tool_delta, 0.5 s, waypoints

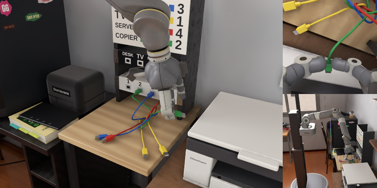R 91 391 689, 23 97 6, 14 -10 98, 7, tips 0 -18 158, 30 94 176, 0 12 161, -30 95 176. Camera 495, 0 44 90, 100 0 0

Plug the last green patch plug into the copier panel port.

R517528452486492441493t500513492i500500500m500480486r500499500
